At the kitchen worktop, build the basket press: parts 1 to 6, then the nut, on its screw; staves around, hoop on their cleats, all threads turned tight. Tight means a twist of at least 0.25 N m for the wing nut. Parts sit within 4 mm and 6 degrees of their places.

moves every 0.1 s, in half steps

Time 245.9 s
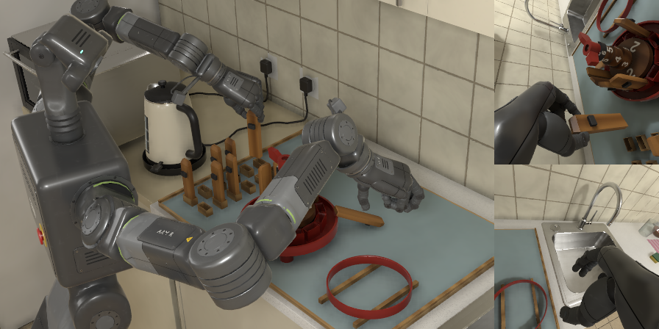C532 R548719553500597526600500499058t515510625i523584625m506583626r490540566l478539559e481686475 L488732667526587542415500552014t515475624i515435626m507456564r490459556l478458551e396683711

L532426445500460500500m500499499r500498499
L532424445501460498500
L532426445501460498500
L532426445500462500500e566428419
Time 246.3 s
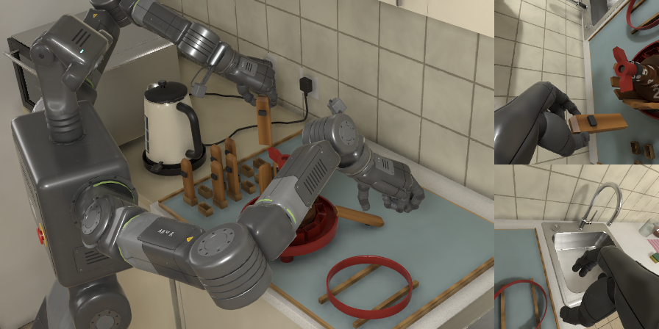C532 R548719553500597526600500499058t515510625i523584625m506583626r490540566l478539559e481686475 L494718657514587548404500527015t515474624i515435626m507455563r490457556l478458551e412669700

L532430445500462500500
L530438444500460500500
L530452446501460498500
L531468448501462498500
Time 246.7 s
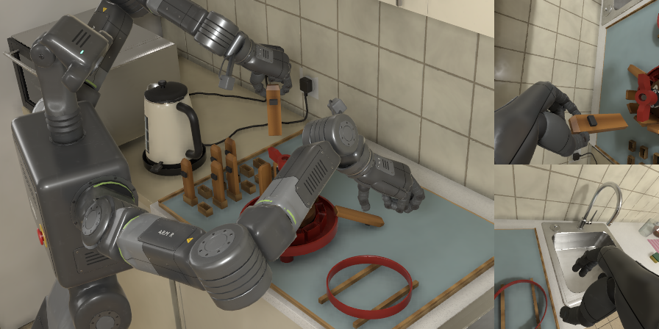C532 R548719553500597526600500499058t515510625i523584625m506583626r490540566l478539559e481686475 L501706645500587550400500500015t515474624i515435626m507455563r490457556l478458551e425657682

L533480449500462500500
L533490449498460499500e556484403
L531496448500460500500
L531498448501462498500
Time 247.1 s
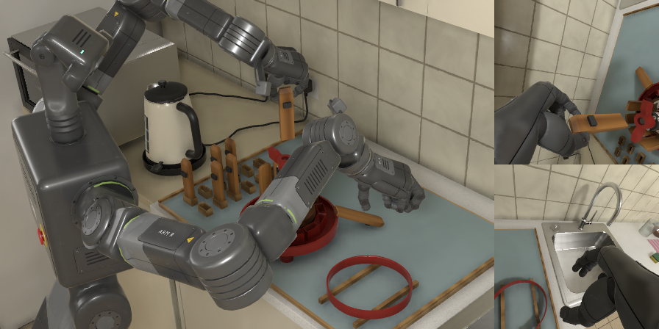C532 R548719553500597526600500499058t515510625i523584625m506583626r490540566l478539559e481686475 L507703635487587548404500473015t515474624i515435626m507455563r490457556l478458551e436654664

L531504448501462498500e558524410
L530516450501462498500e566546421
L530534450500462500500e570566426
L526562459500468500500e567582444
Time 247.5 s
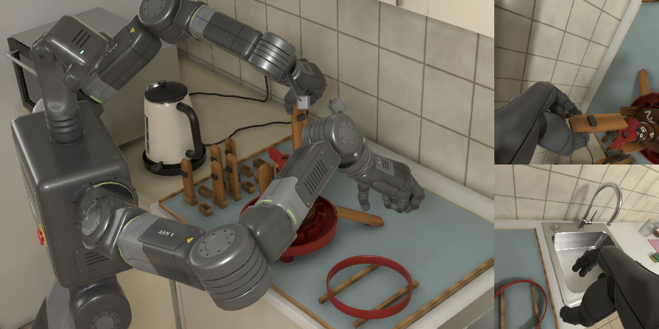C532 R548719553500597526600500499058t515510625i523584625m506583626r490540566l478539559e481686475 L514707624475587543414501449015t515474624i515435626m507455563r490457556l478458551e448662648

L519590470500476500500e560590465
L512608480501484498500e550590483
L506612487501488498500e539580488
L503612490501492498500e533584495
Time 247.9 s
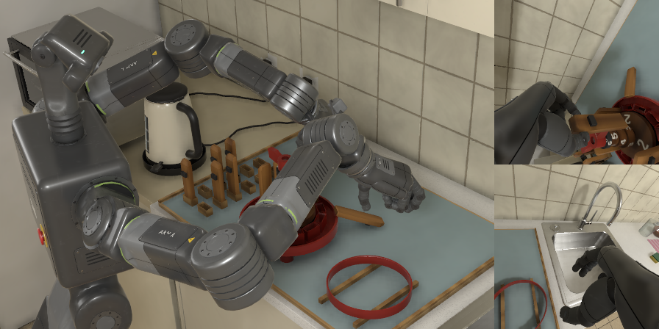C532 R548719553500597526600500499058t515510625i523584625m506583626r490540566l478539559e481686475 L517727619469587539422501437015t515474624i515435626m507455563r490457556l478458551e459679643

L500604492500494500500e526580495
L499588496e521572498
L500564500e515558500
L498534501
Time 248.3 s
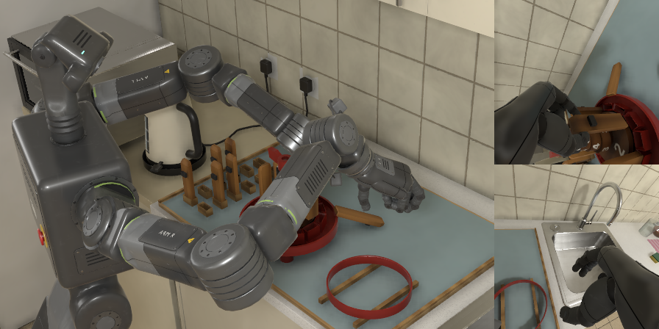C532 R548719553500597526600500499058t515510625i523584625m506583626r490540566l478539559e481686475 L518745617468587538424501435015t515474624i515435626m507455563r490457556l478458551e463694644

hold
L496498501
hold
L498498501
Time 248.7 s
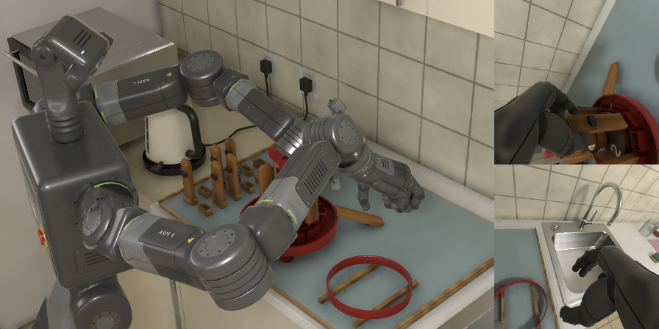C532 R548719553500597526600500499058t515510625i523584625m506583626r490540566l478539559e481686475 L517747617468587538424501435015t515474624i515435626m507455563r490457556l478458551e463695644

hold
hold
L497496503
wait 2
L496496501
hold
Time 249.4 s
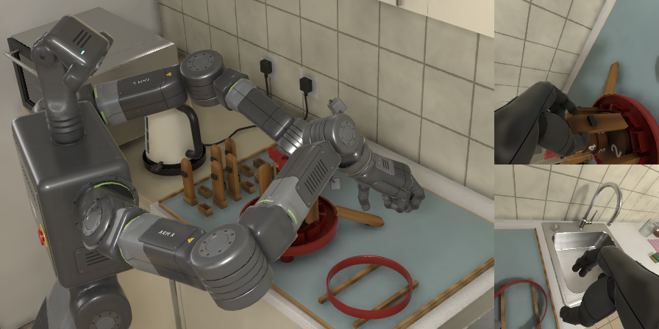C532 R548719553500597526600500499058t515510625i523584625m506583626r490540566l478539559e481686475 L518747618468587538424501435015t515474624i515435626m507455563r490457556l478458551e463695644

hold
L495508505
L494518507500502500500
L494524507
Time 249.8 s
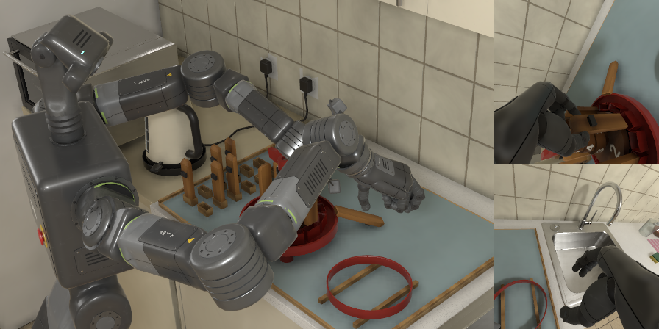C532 R548719553500597526600500499058t515510625i523584625m506583626r490540566l478539559e481686475 L517749618469587539423501436015t515474624i515435626m507455563r490457556l478458551e463696645

L497524503
L498526501
L496526501e505528497
L496528501e503538503
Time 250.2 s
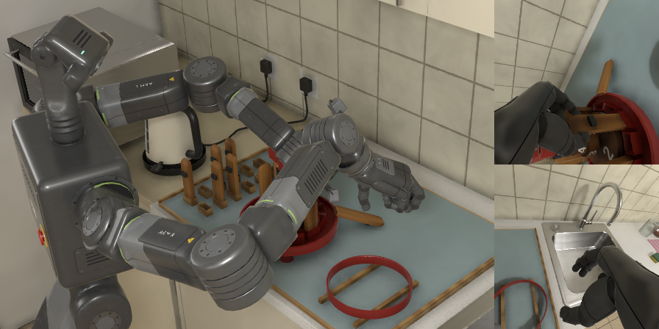C532 R548719553500597526600500499058t515510625i523584625m506583626r490540566l478539559e481686475 L517755618469587539423501436015t515474624i515435626m507455563r490457556l478458551e464700645

L498528501e505534497
L498518501
hold
hold
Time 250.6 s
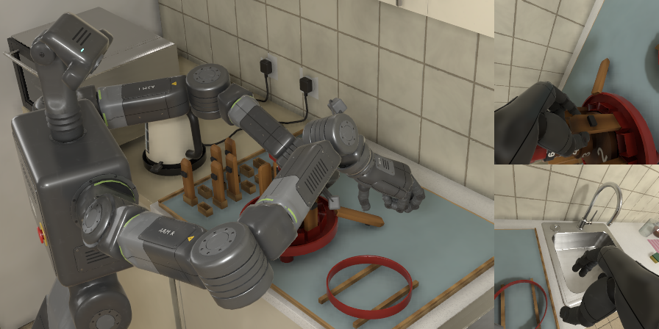C532 R548719553500597526600500499058t515510625i523584625m506583626r490540566l478539559e481685475 L517758618469587539423501436015t515474624i515435626m507455563r490457556l478458551e464704646

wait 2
L498498501
Lt501488497i502511497
Lt500496499i500504499
Lt500501500i500499500
Lt500501500i500499500
Lt500502500i500498500
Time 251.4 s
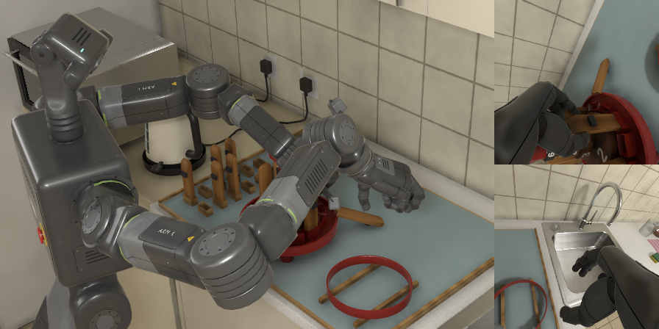C532 R548719553500597526600500499058t515510625i523584625m506583626r490540566l478539559e481686475 L517758618469587539423501436018t515476624i515433626m507455563r490457556l478458551e464704646

Lt500502500i500498500
Lt500505500i500494500m500501502r500501501l500501501
Lt500505500i500493500m500501505r500501502l500500503
Lt500503500m500500506r500502506l501502505
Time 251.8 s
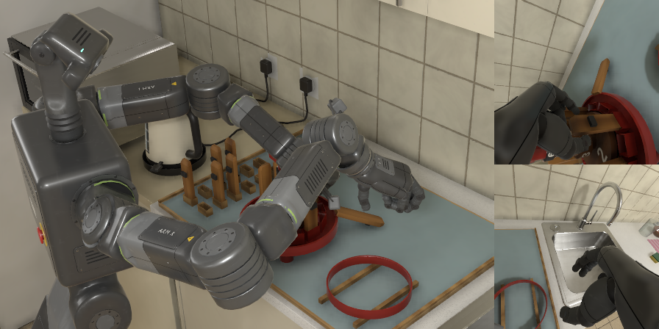C532 R548719553500597526600500499058t515510625i523584625m506583626r490540566l478539559e481686475 L517758618469587539423501436025t515481624i515426626m507456566r490458557l478459553e464704646

Li500498499m500500506r500501504l500501503
Lt500499500m500500506r500503504l501502504
Lm500501505r500502503
L496494501r500501503l501501503
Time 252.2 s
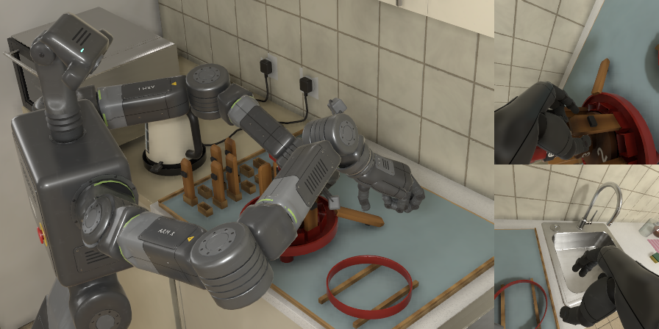C532 R548719553500597526600500499058t515510625i523584625m506583626r490540566l478539559e481686475 L517758618469587539423501436025t515481624i515425625m507456573r490461563l479461558e464704646

L495478503
L494456507r500500502
L490432512499500498500r500499501
L484416520497500497500r500499501
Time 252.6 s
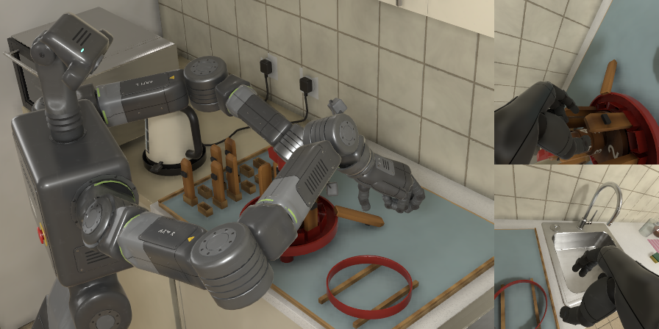C532 R548719553500597526600500499058t515510625i523584625m506583626r490540566l478539559e481686475 L516749620469587538423501436025t515480624i515425625m507456574r490460565l479461559e464700648

L475408537493500496500r500499501e480442548
L464408554491500493500e469430568
L452424574490500491500e453422589
L444446588486500490500e437420601
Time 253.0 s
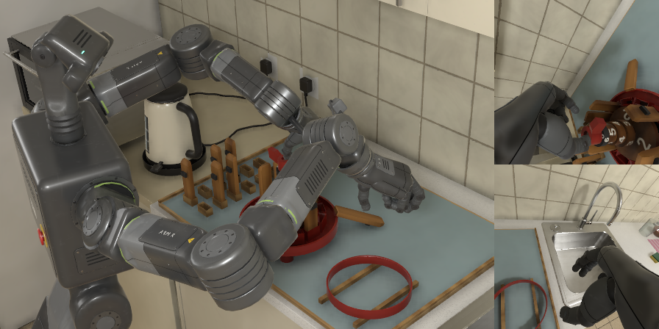C532 R548719553500597526600500499058t515510625i523584625m506583626r490540566l478539559e481686475 L509733631474591533423501436025t515480624i515425625m507456574r490460566l479461559e457687661

L437474599484500489500e421424605
L434492602484500489500e409434603
L435510598484498489500e411470602
L438524597484498489500e413504604
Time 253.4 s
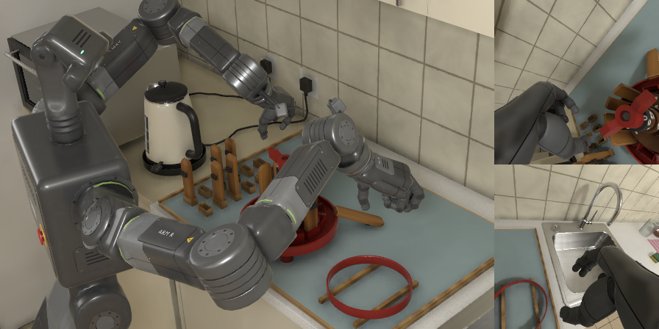C532 R548719553500597526600500499058t515510625i523584625m506583626r490540566l478539559e481686475 L497733650482596522423501436025t515480624i515425625m507456574r490460566l479461559e440675683

L440536595486500490500e413528603
L440542595486500490500e407538597
L440542595487500488500e398548590
L438544595485500487500e388560583
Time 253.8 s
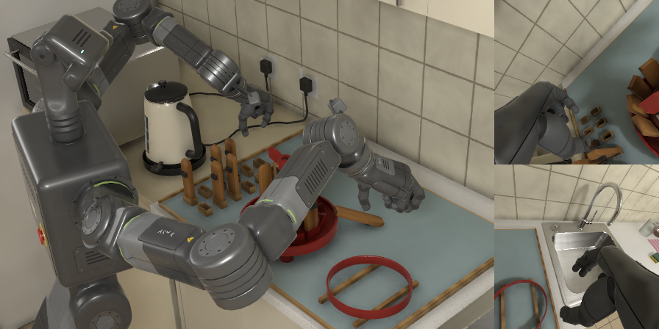C532 R548719553500597526600500499058t515510625i523584625m506583626r490540566l478539559e481686475 L486741668490599513423501436025t515480624i515425625m507456574r490460566l479461559e421682702

L439544593486500490500e380566574
L439544593486500490500e374562558
L441548592486500490500
L445554584487500488500
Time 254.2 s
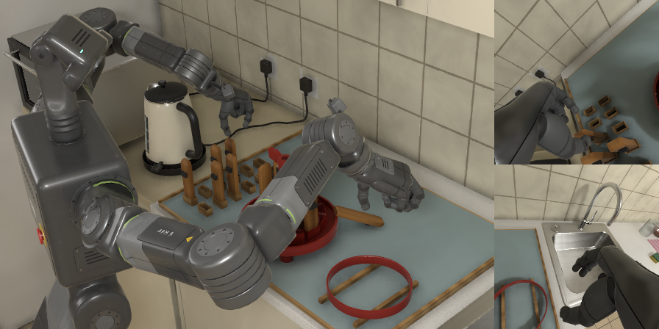C532 R548719553500597526600500499058t515510625i523584625m506583626r490540566l478539559e481686475 L474751686497600503423500436025t515480624i515425625m507456574r490460566l479461559e395695715

L460564562492500492500
L475568537495500495500
L489562516
L496548505
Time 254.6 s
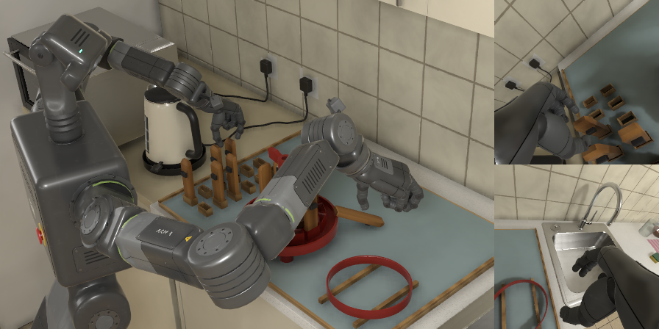C532 R548719553500597526600500499058t515510625i523584625m506583626r490540566l478539559e481686475 L470764693500600500423500436025t515480624i515425625m507456574r490460566l479461559e382704717

L499526502
hold
L500498500
hold
hold
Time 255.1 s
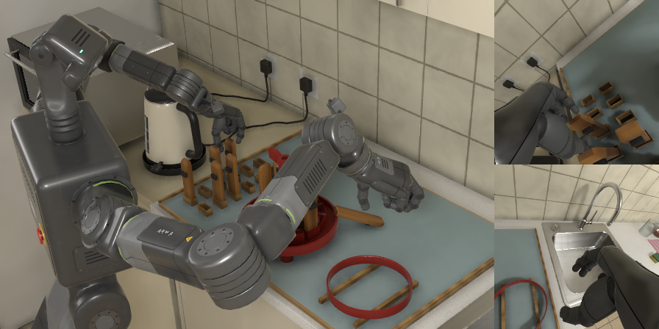C532 R548719553500597526600500499058t515510625i523584625m506583626r490540566l478539559e481686475 L470766693500600500423500436025t515480624i515425625m507456574r490460566l479461559e383705717

hold
hold
L501500498
hold
hold
L498498499
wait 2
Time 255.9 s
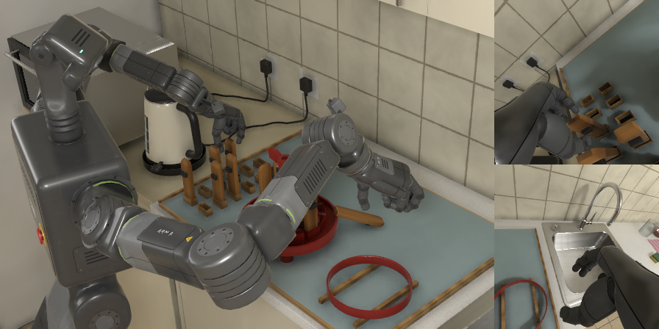C532 R548719553500597526600500499058t515510625i523584625m506583626r490540566l478539559e481686475 L470766693500600500423500436025t515480624i515425625m507456574r490460566l479461559e383705717

Lt500495500i500504500
hold
Lt500495500i500504500
Lt500496500i500504500
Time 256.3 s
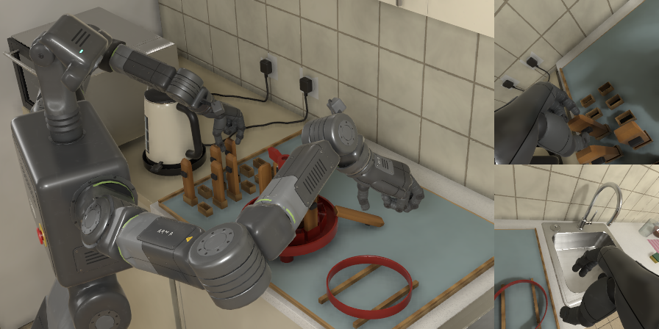C532 R548719553500597526600500499058t515510625i523584625m506583626r490540566l478539559e481686475 L470766693500600500423500436017t515475624i515429625m507456574r490460566l479461559e383705717

Lt500496500i500504500
Lt500496500i500504500
Lt500496500i500504500
Lt500496500i500504500
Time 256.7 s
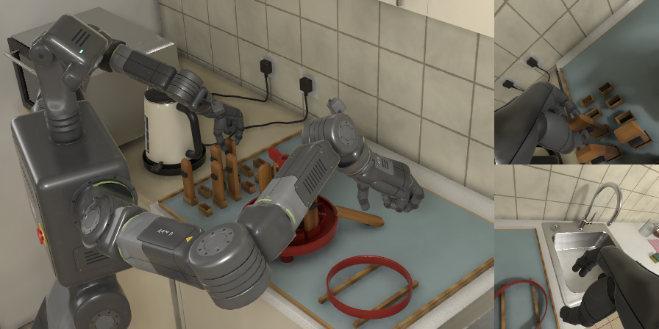C532 R548719553500597526600500499058t515510625i523584625m506583626r490540566l478539559e481686475 L470766693500600500423500436010t515470624i515434625m507456574r490460566l479461559e383705717

Lt500496500i500504500
Lt500496500i500504500
Lt500496500i500504500
Lt499496500i500504500
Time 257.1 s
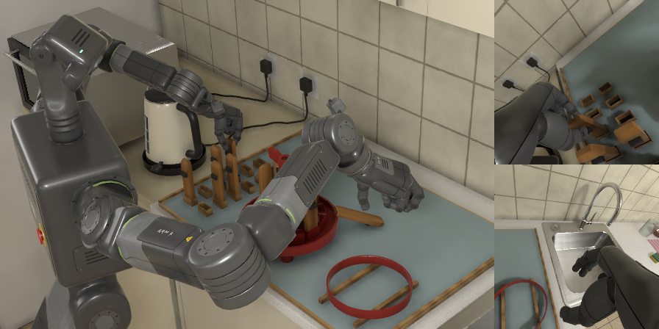C532 R548719553500597526600500499058t515510625i523584625m506583626r490540566l478539559e481686475 L470766693500600500423500436003t515466625i516439625m507456574r490460566l479461559e383705717

Lt499495500i500504500
Lt500497500
Lt501495498i501505498
Lt502490496i502510496m500500497r500500497l500499498
Lt502486495i503514495l501500497
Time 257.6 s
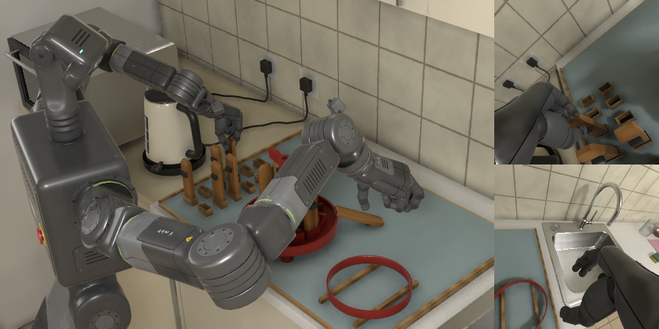C532 R548719553500597526600500499058t515510625i523584625m506583626r490540566l478539559e481686475 L470766693500600500423500436000t515464624i516441625m507456573r490460565l479461559e383705717

Lm500500497r500500497l501500497
L498488499m500500497r500500497l501500498
L498468499m500500497r500500497l500500498
L500448500m500500497r500500497l500500498e492480500
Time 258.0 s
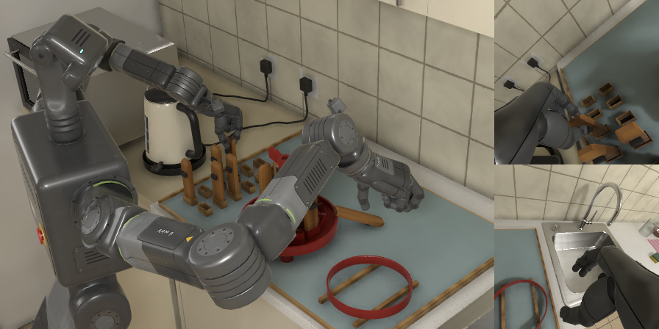C532 R548719553500597526600500499058t515510625i523584625m506583626r490540566l478539559e481686475 L470764693500600500423500436000t516463624i517441625m507456569r490460561l479461555e383704717

L501438498e494476498
L500426492i501512495m500500497r500499497l500499498e499472498
L503412482499504502500
L507400469500508500500
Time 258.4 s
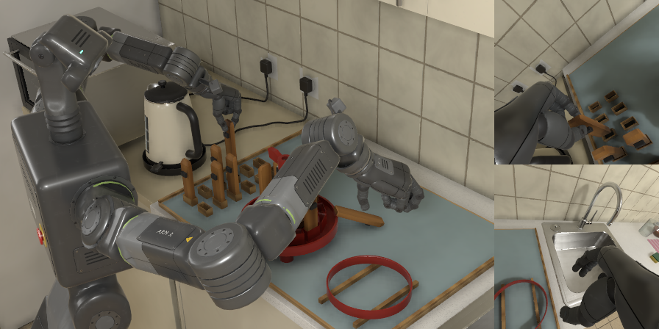C532 R548719553500597526600500499058t515510625i523584625m506583626r490540566l478539559e481686475 L470750691500600500423500437000t515463624i517442625m507456566r490459558l479460553e382699716

L508398455500512500500i501512496m500499497r499499498l500499498
L511408439500514500500
L516424421500518500500e547450486
L520450406500522500500r500498499l500499500e559450481
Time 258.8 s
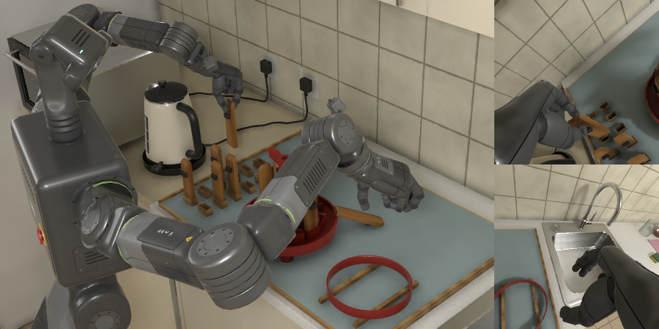C532 R548719553500597526600500499058t515510625i523584625m506583626r490540566l478539559e481686475 L473732680501600500417501444000t515463624i516441625m507455563r490458556l478459551e389691714

L523480396500524500500e568460479
L524506392499526502500e575470477
L522522392498526501500
L521528394498526499500
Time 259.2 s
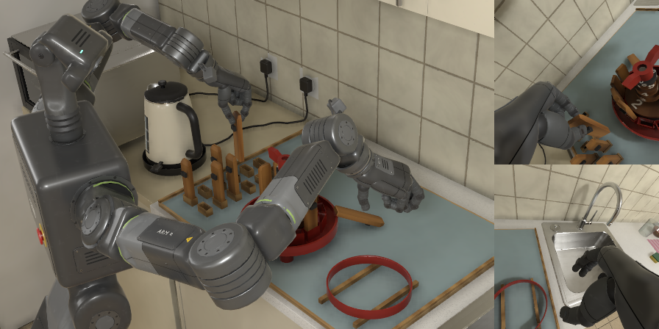C532 R548719553500597526600500499058t515510625i523584625m506583626r490540566l478539559e481686475 L478731659500600500408500460000t515463624i516441625m507455563r490457556l478458551e404684710

L521530396499526498500
L520534398501526498500e584490459
L520542400500524500500
L515546417498520499500
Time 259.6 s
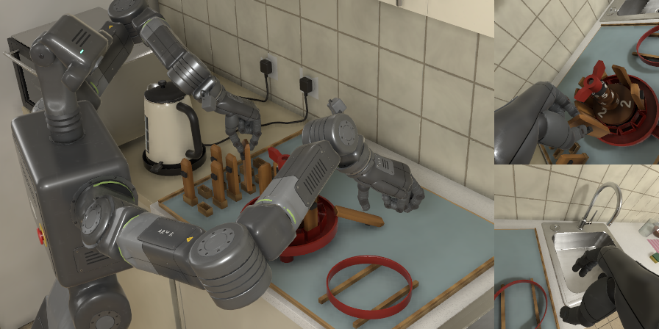C532 R548719553500597526600500499058t515510625i523584625m506583626r490540566l478539559e481686475 L483738638500600501403500476000t515463624i516441625m507455563r490457556l478458551e421682702

L509548444498514499500
L503538474
L498520491
hold
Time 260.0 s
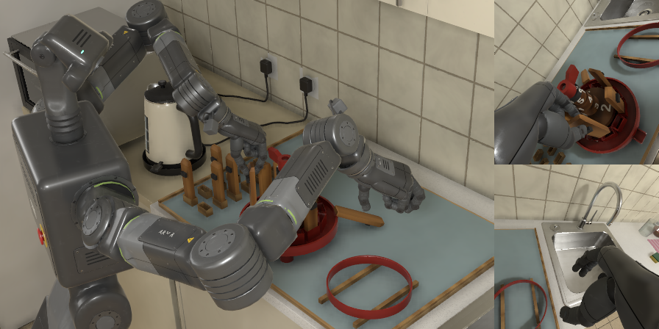C532 R548719553500597526600500499058t515510625i523584625m506583626r490540566l478539559e481686475 L485746630500600500402500482000t515463624i516441625m507455563r490457556l478458551e429686698

hold
hold
hold
hold
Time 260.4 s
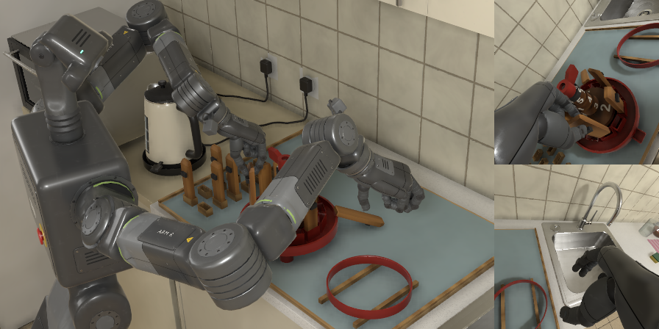C532 R548719553500597526600500499058t515510625i523584625m506583626r490540566l478539559e481686475 L484746630500600500402500482000t515463624i516441625m507455563r490457556l478458551e429686698

L497498503
L496498505
hold
hold
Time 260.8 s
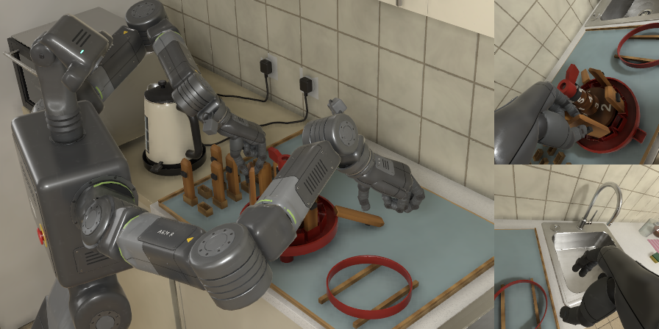C532 R548719553500597526600500499058t515510625i523584625m506583626r490540566l478539559e481686475 L484746630500600500402500482000t515463624i516441625m507455563r490457556l478458551e429686699

hold
L500508500
L502518501
L501526502
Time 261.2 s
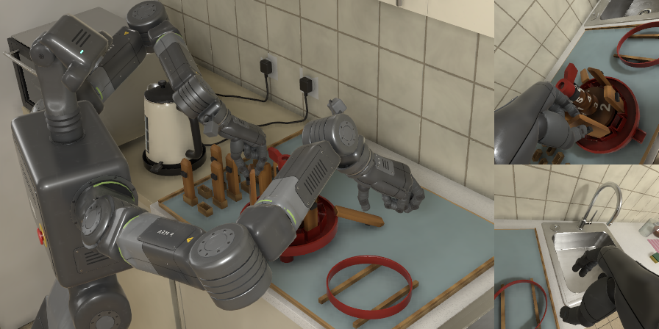C532 R548719553500597526600500499058t515510625i523584625m506583626r490540566l478539559e481686475 L485748630500600500402500482000t515463624i516441625m507455563r490457556l478458551e429687698

L499526504
L498526501501498498500e509512498
L498528501e509510496
L498530499
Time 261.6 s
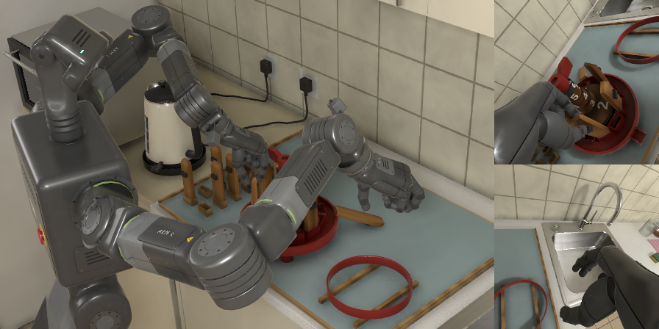C532 R548719553500597526600500499058t515510625i523584625m506583626r490540566l478539559e481686475 L485753630501600500402501482000t515463624i516441625m507455563r490457556l478458551e431689698

L498530501
L498518501
hold
hold
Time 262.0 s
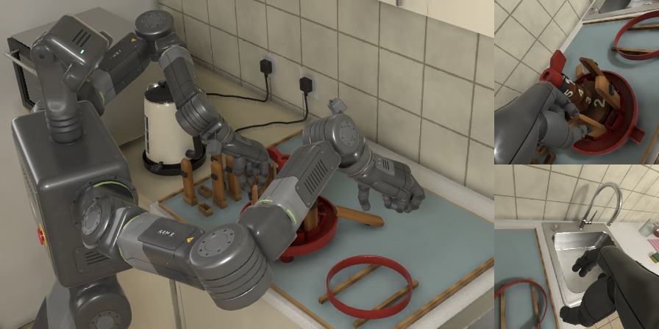C532 R548719553500597526600500499058t515510625i523584625m506583626r490540566l478539559e481686475 L485758630501600500402501481000t515463624i516441625m507455563r490457556l478458551e432692698

hold
Lt501493498i501506498
Lt500499500i500501500
Lt500501500i500499500
Lt500502500i500499500
Lt500502500i500498500
Lt500503500i499497500
Lt500507500i499494500m500501504r500502504l501502502
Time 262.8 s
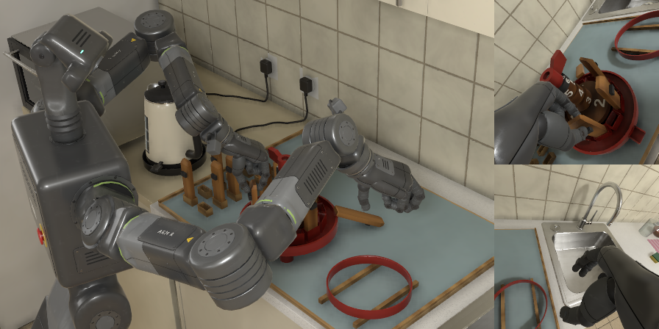C532 R548719553500597526600500499058t515510625i523584625m506583626r490540566l478539559e481686475 L485758630501600500402501481006t515467625i515437625m507455563r490457556l478458551e432692698

Li500496500l500501502
Lm500501508r500502507l501502505
Lm500500505l500500504
L497488503m499499504r500500504l500501502
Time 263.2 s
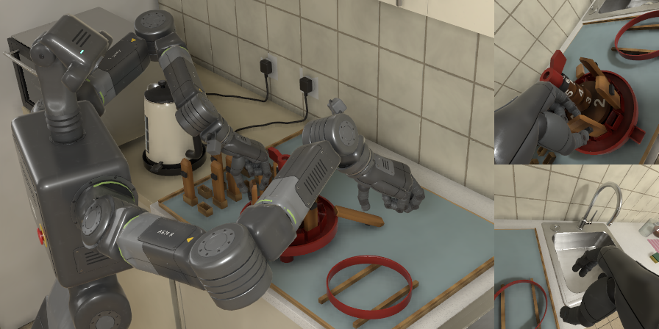C532 R548719553500597526600500499058t515510625i523584625m506583626r490540566l478539559e481686475 L485758630501600500402501481012t515472624i516434625m507456570r490459563l478460556e432692698

L496470505m499500502r500500502l500500502
L495448511500496500500m500500502r500500502
L490432522502492501500m500500502r500500502
L484428543504486501500m500500502l500500502e459456512
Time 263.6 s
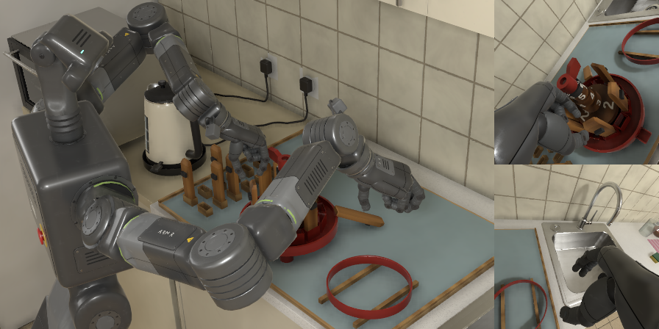C532 R548719553500597526600500499058t515510625i523584625m506583626r490540566l478539559e481686475 L484747633501600501402501478012t515473624i516434625m506456573r490459565l478460558e429688699

L477440568508478502500e447460520
L471466588510472503500m500500501l501500501e443478526
L469502597511468505500e448502529
L470526600510466507500e457516527
